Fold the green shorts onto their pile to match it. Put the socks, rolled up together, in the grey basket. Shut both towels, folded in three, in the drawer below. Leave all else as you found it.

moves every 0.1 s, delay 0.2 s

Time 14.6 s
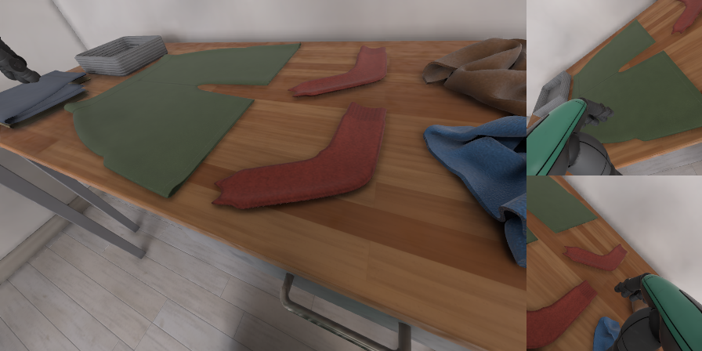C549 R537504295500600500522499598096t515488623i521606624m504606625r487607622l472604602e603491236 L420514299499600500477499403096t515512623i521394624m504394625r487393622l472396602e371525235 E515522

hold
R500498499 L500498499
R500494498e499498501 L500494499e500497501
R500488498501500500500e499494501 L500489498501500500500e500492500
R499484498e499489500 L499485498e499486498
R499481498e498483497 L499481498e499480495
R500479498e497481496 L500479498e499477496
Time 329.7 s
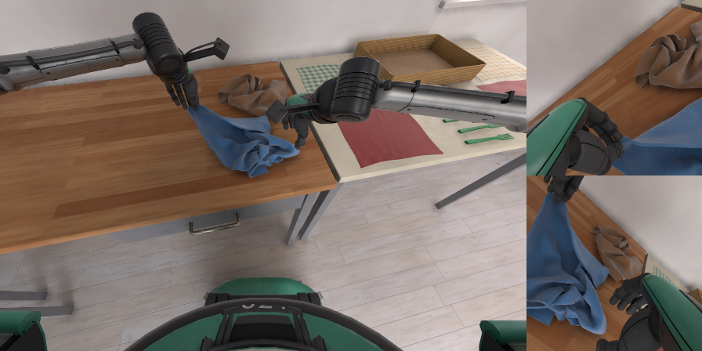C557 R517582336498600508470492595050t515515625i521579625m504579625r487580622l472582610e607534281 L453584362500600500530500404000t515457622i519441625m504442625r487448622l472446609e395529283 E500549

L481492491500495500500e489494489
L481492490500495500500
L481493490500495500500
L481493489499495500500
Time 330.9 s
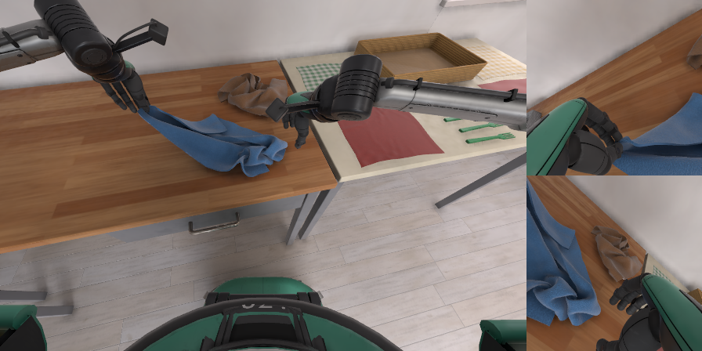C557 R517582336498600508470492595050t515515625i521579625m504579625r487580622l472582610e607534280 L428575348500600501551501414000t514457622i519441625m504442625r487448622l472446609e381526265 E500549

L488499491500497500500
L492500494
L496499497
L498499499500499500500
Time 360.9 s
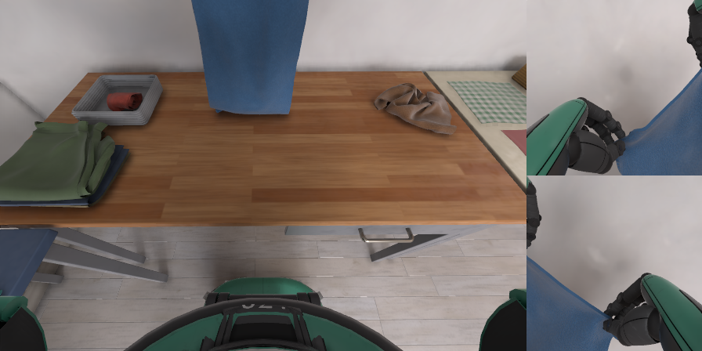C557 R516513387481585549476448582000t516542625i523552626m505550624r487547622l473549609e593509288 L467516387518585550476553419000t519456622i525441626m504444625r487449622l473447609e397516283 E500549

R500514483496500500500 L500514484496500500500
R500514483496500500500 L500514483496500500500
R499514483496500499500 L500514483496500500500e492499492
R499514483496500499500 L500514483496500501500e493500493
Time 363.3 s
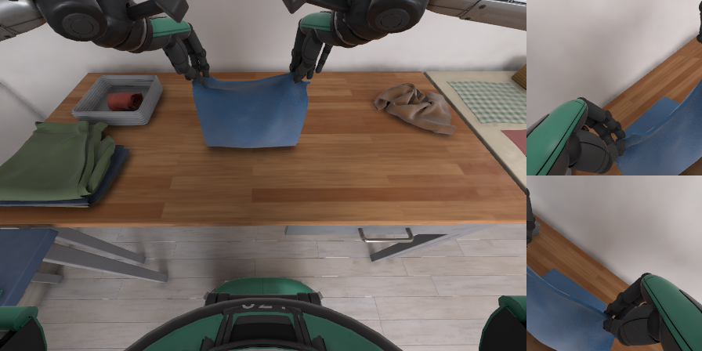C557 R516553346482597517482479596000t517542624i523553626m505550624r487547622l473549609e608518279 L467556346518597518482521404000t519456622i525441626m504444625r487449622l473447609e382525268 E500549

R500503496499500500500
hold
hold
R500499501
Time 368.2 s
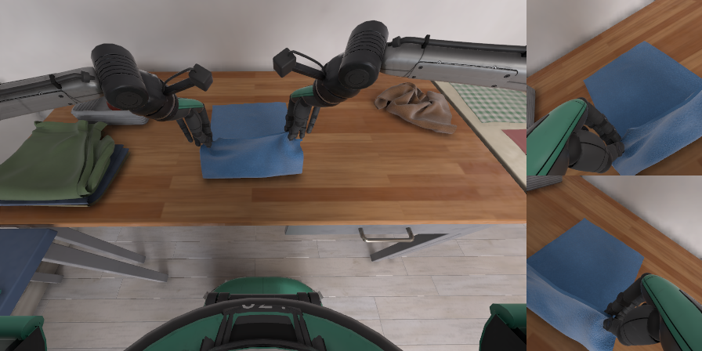C557 R515581335482596479483518597000t517543624i523553627m505550624r487547622l473549609e606525282 L467586331521596482497482402000t517457623i516442626m504444625r487450622l473448609e383531268 E500549

R499511520494503499500 L498508516494497501500
R500511518494503499500 L499508515494497500500
R500511517495503499500 L499509514495498499500
R499512516495502499500 L499510513495498500500
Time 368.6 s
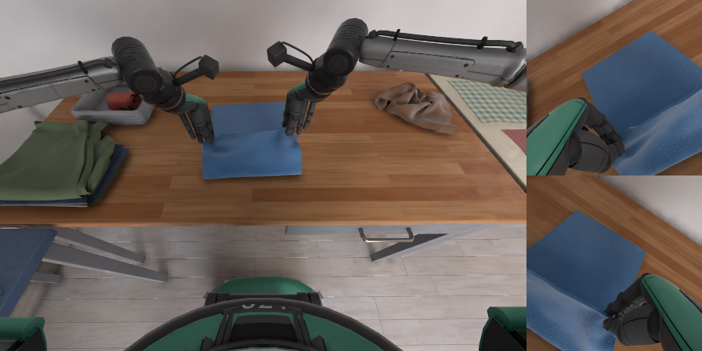C557 R515586343482594471488527595000t517543624i523553627m505550624r487547622l473549609e600526287 L466590337521594474502473404000t517457623i516442626m504444625r487450622l473448609e387532274 E500549

R499513515495502500500 L498511512495498500500
R499513515495502500500e485503509 L499511512495498500500
R500514515496502499500 L499511512495498500500
R500514515496501499500 L499511512495498500500
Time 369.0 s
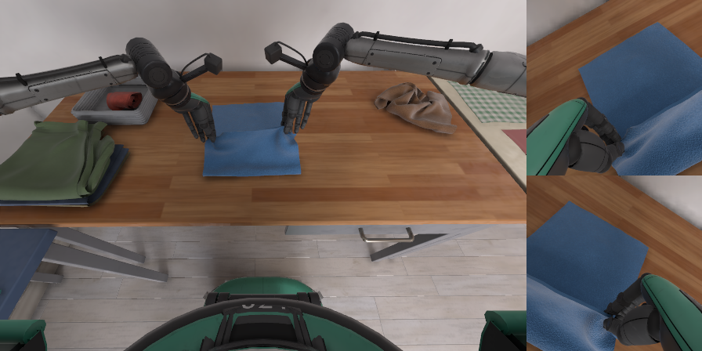C557 R514592351482591462491536593000t517543624i523554627m505550624r487547622l473549609e592529292 L466595344523591466505464407000t517457623i516442626m504444625r487450622l473448609e392534280 E500549

R499515514495502500500 L499512512495499499500
R499514514495502500500 L499511512495499499500
R500515513495501499500 L499511512496499500500
R500515512496500499500 L499512511496499500500
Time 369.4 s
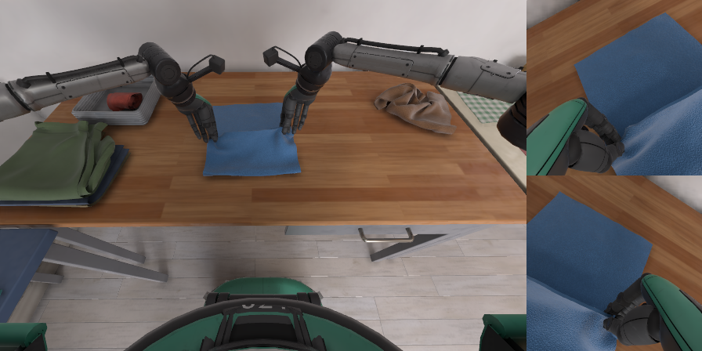C557 R514597356482588457493542590000t517543624i523554627m505550624r487547622l473549609e587532295 L465600348524588460506457410000t517457623i516442626m504444625r487450622l473448609e396536283 E500549

R499514511497500500500 L499511510496499500500
R499512510497501500500 L499509508497500500500
R500509508498501500500 L500507506498500500500
R500506505499500500500 L500505504499500500500
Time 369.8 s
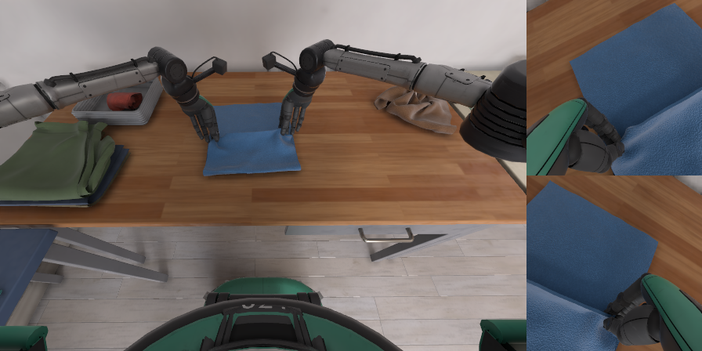C557 R513604362482585451494549587000t517543624i523554627m505550624r487547622l473549609e577537298 L465605353525585454507451413000t517457623i516442626m504444625r487450622l473448609e402539287 E500549

L499503502
R500500500 L500501500500500500500
hold
L500499500
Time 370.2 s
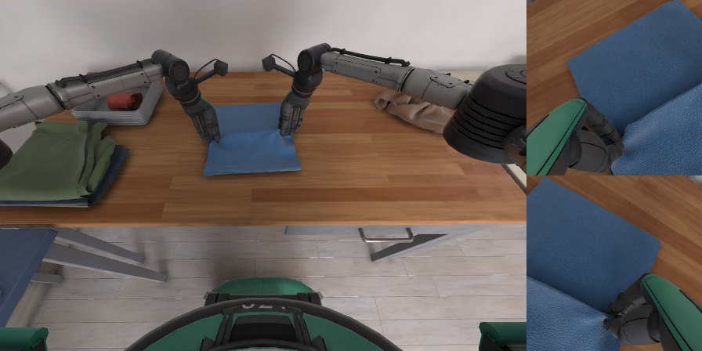C557 R513606363482585450494550586000t517543624i523554627m505550624r487547622l473549609e575538299 L465607354525585453506450413000t517457623i516442626m504444625r487450622l473448609e403540288 E500549

hold
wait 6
R500500500501500500500t502530485i496478491m500493497 L500499500501500500500t502474487m500508497
R500500501502500500500t500518492i497486494m500497499r500503500l500503500 L500499500502500500500t501485493i504514495m500504498r500497500l499497500
R500499501504500500500t499500499i498499498m500505501r500509500l501505500 L500499501504500501500t499500499i504505498m500499500r500493500l500495500
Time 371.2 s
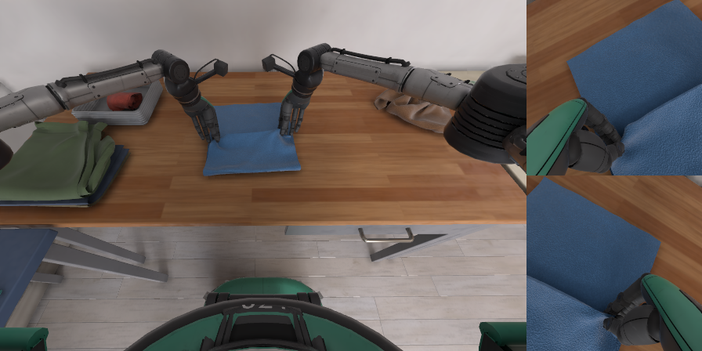C557 R513606363482585451494549587000t517543624i523554627m504550624r487547622l473549609e576538299 L465607354525585454506451413000t517457623i516442626m504444625r487450622l473448609e403540288 E500549

R500499502506500500500t498498500i499499499m500504501r500506500l500505500 L500499501506500501500t498507501i503500499m500498500r500492500l500493500e494495497
R500499502508500500500t499491500i499503498m500509501r500509500l500507500 L500499502508500501500t496511501i502496499m500494501r500492500l500494500
R499499503509500500500t499494500i499500498m500505500r500503500l499505500e509494497 L499499502508500501500i501497500m500496501r500496500l500495500
R500498503509500500500t499489500i499506498m500509500r500507500l499508500 L499498503509500500500t498509500i501493500m500493500r500493500l500493500
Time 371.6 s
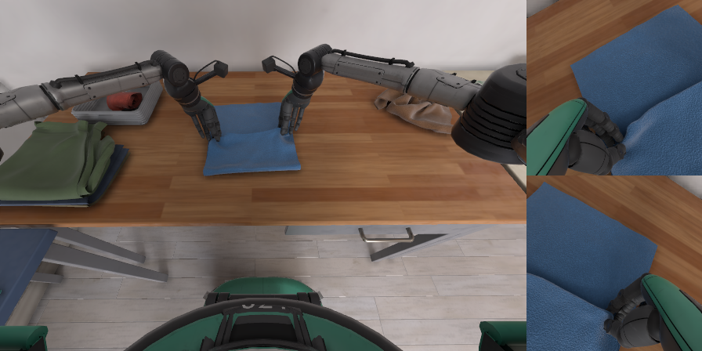C557 R513606364482589458494542591001t515540624i521556626m504554625r487555622l473555609e579537298 L465606355523589461507458409006t516463624i521442625m504442625r487442622l473441609e401538287 E500549

R499498503509499500500t500497500i500503500m500502500r500503500l500505500 L499499503509501500500t500503500i500497500m500497500r500496500l500495500
R500499503508499500500t500494500i500507500m500506500r500507500l500508500 L500499503508502501500t500505500i500495500m500494500r500493500l500493500
R500497504506498500500t501498500i500504501m500503500r500504500 L500497505507502502500t501502500m500497500r500497500l500496500
R500497505506497499500t500492500i500508500m500508500r500509500l500509500 L500497506506502502500t500505500i500495500m500494500r500494500l500494500
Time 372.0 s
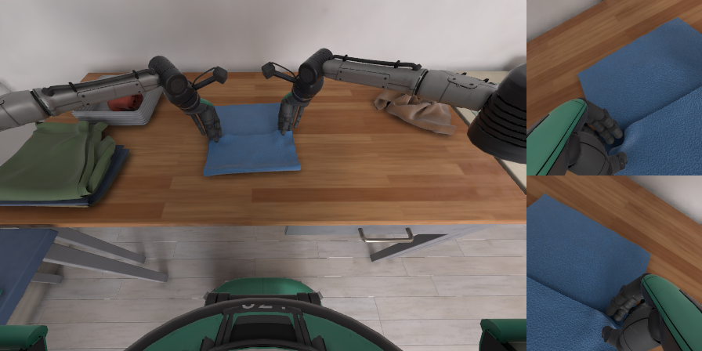C557 R513606367482594469493530595015t515532624i521561625m504561625r487561622l473563609e582536297 L465607357522593472506470405020t515471624i521436625m504436625r487436622l472434609e398538285 E500549

R500496506506497499500t500497500i500502500m500502500r500503500l500503500 L500496505506503502500t500502500i500498500m500498500r500498500l500497500
R500496505505498499500t500493500i500506500m500506500r500507500l500507500 L499496505505503502500t500505500i500495500m500495500r500495500l500495500
R501496504505498500500t500498500i500502500m500502500r500502500l500502500 L499496505504502501500t500503500i500497500m500498500r500498500l500497500
R501497503504498500500t500495500i500505500m500505500r500505500l500505500 L499497504504501501500t500504500i500496500m500497500r500496500l500497500
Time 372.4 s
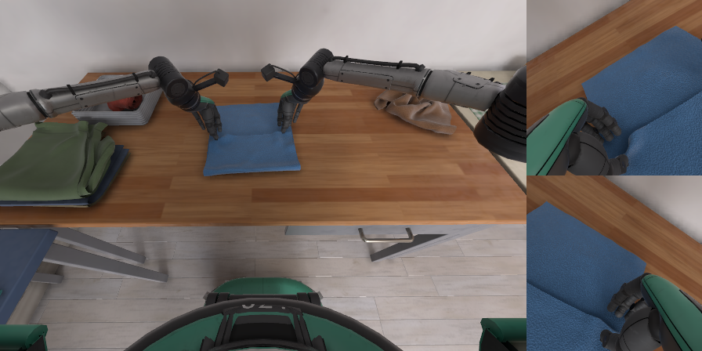C557 R513604369485596477490522597026t515526624i521567625m504567625r487568622l472570609e583535297 L464605360519596479503478402028t515475624i521432625m504431625r487431622l472429609e398538284 E500549

R500498503503499499500 L499497502m500498500r500498500
L500498501501501500500
R500499500
hold
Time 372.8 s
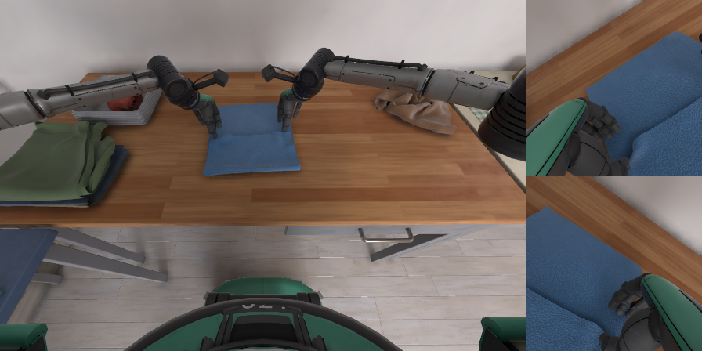C557 R513604370486597481488518598035t515522624i521572625m504572625r487573622l472575609e583535297 L464604361518597483502482402035t515478624i521428625m504428625r487427622l472426609e397537284 E500549

hold
R500497502501499500500 L500497503501500501500l500499500
R500494505501498500500t500499500i500501500m500501500r500501500l500501500 L499494507502501501500t500501500i500499500m500499500r500499500
R500490509503497499500 L498490512503503502500l500499500
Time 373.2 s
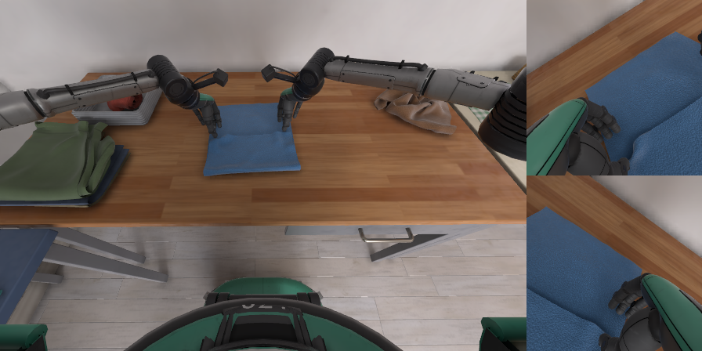C557 R514603371486597481488517598036t515521624i521572625m504572625r487573622l472575609e583535297 L464604362517597483502483402036t515478624i521428625m504428625r487427622l472426609e398537284 E500549

R500488512504496498500t500498500i500502500m500502500r500501500l500502500 L497488516504504503500t500502500i500499500m500498500r500498500l500498500
R500488516505495498500l500501500 L497488520504504503500m500499500
R500490518505495498500r500501500 L497490523505504504500i500499500
R500494520504496497500 L498493525505505503500
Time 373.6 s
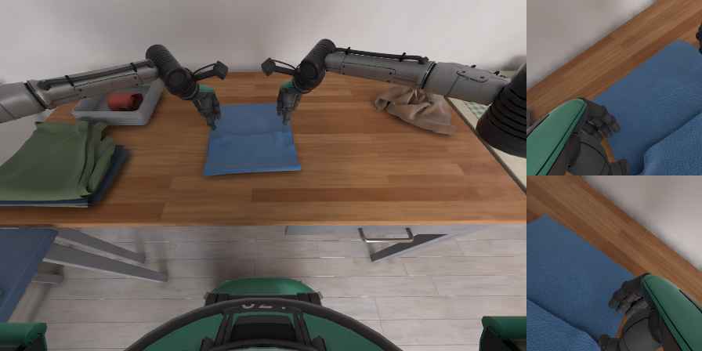C557 R514599375488598485483513598039t514520624i521573625m504574625r487574622l472576609e582534297 L463600367514598487498487401038t514480624i521427625m504426625r487426622l472424609e399536286 E500549

R500498522504496497500 L497497526504505503500
R499501523503496498500 L496500526502504503500e516499511
R499502524503496498500e476503506 L497501526502503502500e518499512
R499503523502497498500 L498502524502503502500
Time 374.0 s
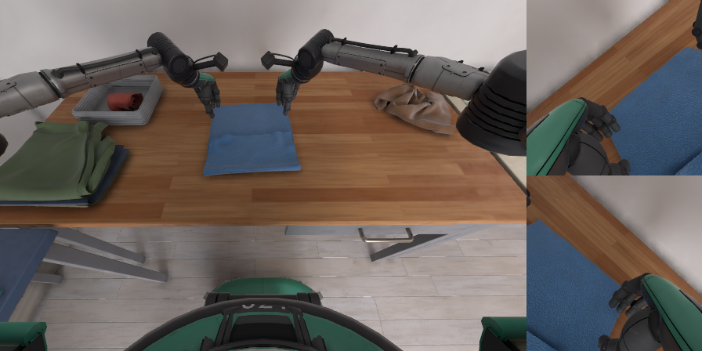C557 R514597385493599490476508597040t514519624i521574625m504574625r487575622l472576609e575535300 L461598380508599491491492401039t514480624i521426625m504426625r487425622l472423609e406536291 E500549

R499503521502498499500 L498504521502502502500
R499505516502498499500 L498505516502502502500
R499503512 L499503511
R499502506 L500501505
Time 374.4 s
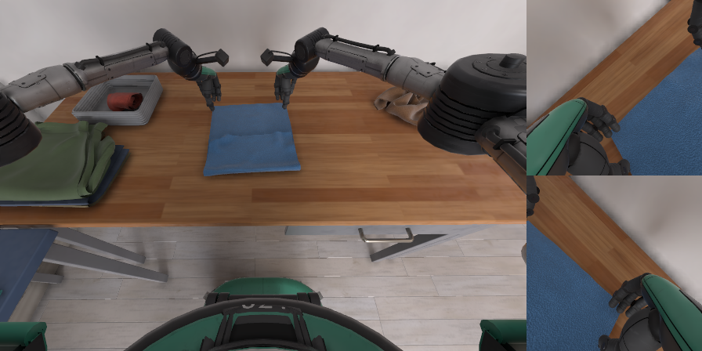C557 R513599394495600492473507596040t514519624i521574625m504574625r487575622l472576609e566537301 L460600388505600493488494401040t514480624i521426625m504426625r487425622l472423609e412537294 E500549

L500500501501500500500
L500500500
hold
hold
